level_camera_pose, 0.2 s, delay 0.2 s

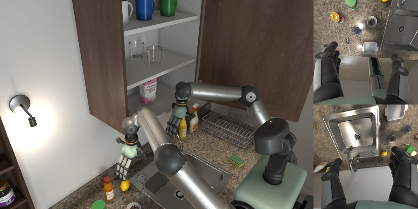R 128 751 1066, -1 100 1, -72 0 -70, 122, tips 0 -71 145, 23 69 147, 0 69 147, -23 69 147. L -106 811 833, 0 100 0, 67 0 74, 126, tips 0 76 145, 23 -74 147, 0 -74 147, -23 -74 147. Camera 1258, 0 49 87, 100 -1 0
R532688516499600501428500430122t500500500i500500500m500500500r500500500 L473703458500600500567500574126t500500500i500500500m500500500r500500500

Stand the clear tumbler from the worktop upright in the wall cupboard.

R524706507491599506416495447117t500503500i500498500m500498500r500498500 L474703459500600500567500574126
